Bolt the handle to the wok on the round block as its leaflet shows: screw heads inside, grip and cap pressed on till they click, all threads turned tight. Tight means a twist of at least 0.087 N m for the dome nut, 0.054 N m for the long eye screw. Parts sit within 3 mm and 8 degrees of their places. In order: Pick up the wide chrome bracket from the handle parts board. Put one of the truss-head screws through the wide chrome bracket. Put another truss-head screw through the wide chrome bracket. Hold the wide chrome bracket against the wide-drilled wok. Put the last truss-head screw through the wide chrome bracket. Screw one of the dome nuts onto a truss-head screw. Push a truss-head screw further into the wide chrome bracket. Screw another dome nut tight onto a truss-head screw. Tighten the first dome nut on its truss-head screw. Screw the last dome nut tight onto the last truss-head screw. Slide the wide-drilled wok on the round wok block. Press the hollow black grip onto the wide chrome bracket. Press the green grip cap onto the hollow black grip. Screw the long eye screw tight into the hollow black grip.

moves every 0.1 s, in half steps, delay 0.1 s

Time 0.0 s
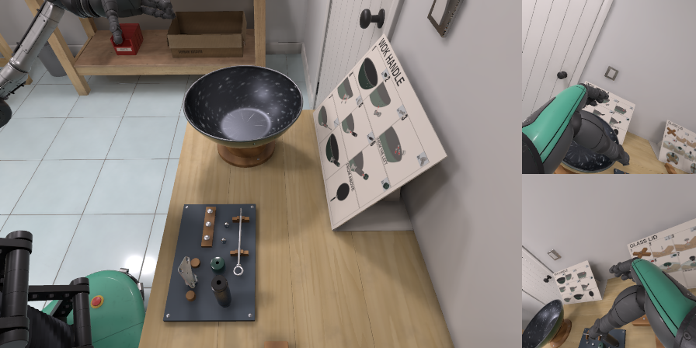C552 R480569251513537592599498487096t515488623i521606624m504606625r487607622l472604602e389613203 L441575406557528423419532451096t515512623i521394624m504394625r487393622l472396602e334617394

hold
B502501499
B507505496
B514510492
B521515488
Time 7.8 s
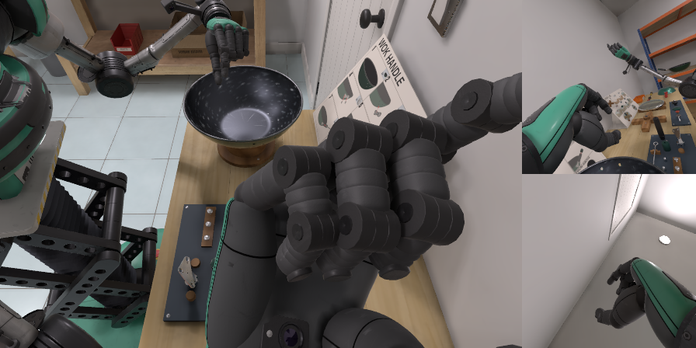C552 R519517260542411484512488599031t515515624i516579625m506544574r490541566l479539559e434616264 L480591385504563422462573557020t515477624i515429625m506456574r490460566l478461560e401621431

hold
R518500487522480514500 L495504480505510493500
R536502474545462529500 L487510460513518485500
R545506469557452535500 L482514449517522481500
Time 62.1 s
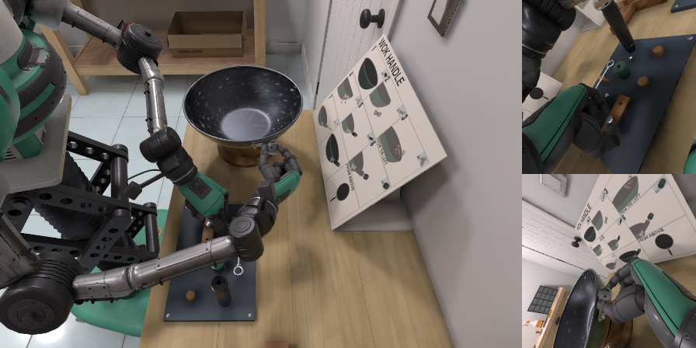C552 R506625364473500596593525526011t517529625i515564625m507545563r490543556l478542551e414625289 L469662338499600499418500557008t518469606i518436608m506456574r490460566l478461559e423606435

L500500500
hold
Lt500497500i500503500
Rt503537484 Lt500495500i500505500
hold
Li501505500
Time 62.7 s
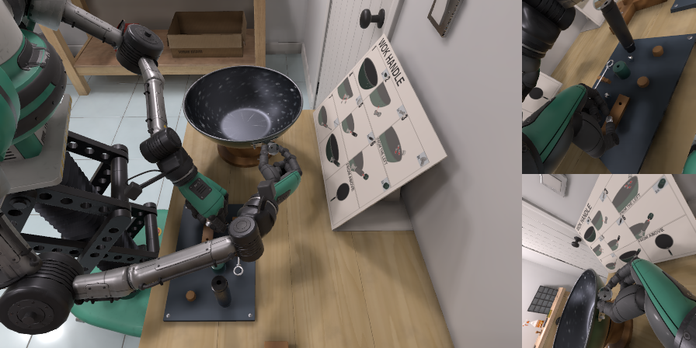C552 R506625364473500596593525526011t517529625i515564625m507545563r490543556l478542551e414625289 L469662338499600499418500557003t518466606i518439608m506456574r490460566l478461559e423606434

Lt499500500i500503500
Lt500501499i500502499m500500499r500500499
Lt500499498i500503498m500500497r500500497l501500498
hold
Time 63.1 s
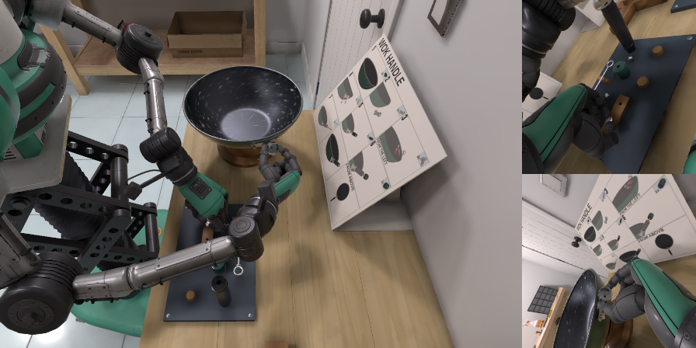C552 R506625364473500596593525526011t517529625i515564625m507545563r490543556l478542551e414625289 L469662338500600499418500557002t517466606i518442608m506457574r490460566l478461559e423606434

Lt501496499i501503499m500500497r500500497l501499497
Lm500500497r500500497
Rt502537484 Lm500500497l501500498
Li500503499m500500497r500500497l500500498
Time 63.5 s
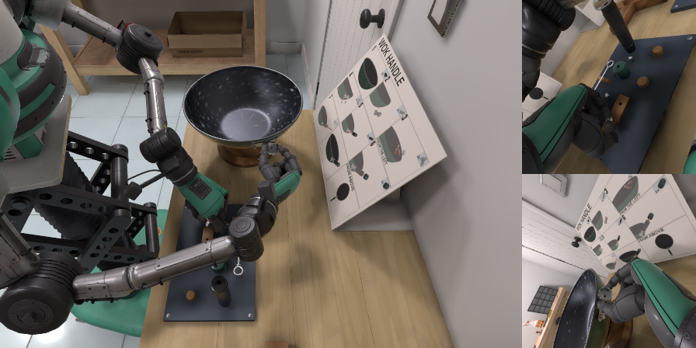C552 R506625364473500596593525526011t517529625i515564625m507545563r490543556l478542551e414625289 L469662338500600499418500557001t518465606i519442607m506456569r490460561l479460556e423606434

Li500504499m500500497l500500498
hold
L500498500m500499498r500499498l500499498
hold
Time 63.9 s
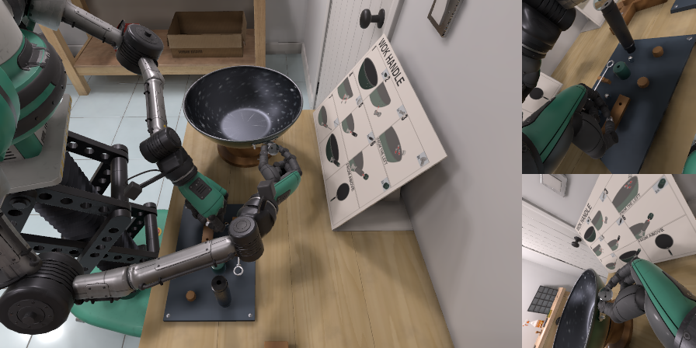C552 R506625364473500596593525526011t515529625i515564625m507545563r490543556l478542551e414625289 L469661338500600499418500557001t518465606i518443608m506456566r490460559l479460554e423606434

L500496500
L500494500m500500499r500499499l500499499
hold
hold
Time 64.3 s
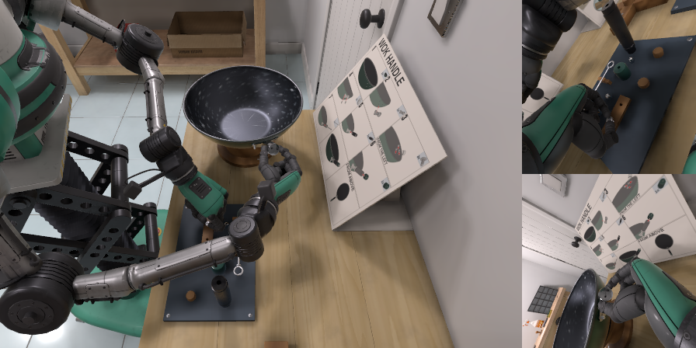C552 R506625364473500596593525526011t515529625i515564625m507545563r490543556l478542551e414625289 L469661338500600499418500557001t518465606i518443608m506456565r490459558l478459552e423605435

hold
L500496500
L498490501
L498486501
L500480500
